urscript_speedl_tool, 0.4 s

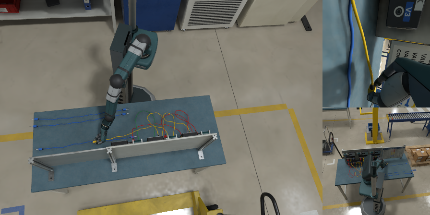R -302 1866 445, -75 60 -27, 34 0 -94, 0, tips 14 36 124, 16 58 125, 7 44 67. Base. Camera 2802, 10 92 37, 99 -11 0

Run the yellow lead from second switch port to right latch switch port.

speedl(in_tool([-0.002, -0.003, -0.002, 0.00, 0.00, 0.00]), a=5)
rq_move(255)
set_thumb([0.002, 0.000, 0.002])
set_index([0.000, 0.000, 0.000])
set_middle([0.000, 0.003, -0.008])
set_base([0.000, 0.000, 0.000])
